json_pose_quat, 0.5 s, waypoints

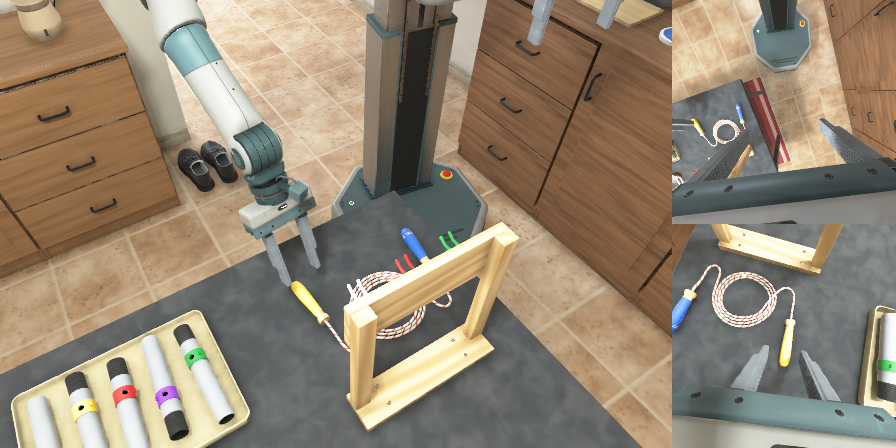R 559 -572 79, 36 11 -93, 29 -96 0, 56. L 519 -56 446, 0 0 -100, 0 100 0, 128. Camera 1127 -698 881, -61 22 -76, 36 93 -2
{"right": {"position": [0.559, -0.572, 0.079], "rotation": [0.027, -0.971, -0.146, -0.187], "gripper": 0.056}, "left": {"position": [0.519, -0.056, 0.446], "rotation": [0.001, 0.000, -1.000, -0.001], "gripper": 0.128}}

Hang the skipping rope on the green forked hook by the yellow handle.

{"right": {"position": [0.568, -0.577, 0.066], "rotation": [0.023, -0.972, -0.135, -0.188]}, "left": {"position": [0.520, -0.056, 0.446], "rotation": [0.001, 0.000, -1.000, 0.000]}}
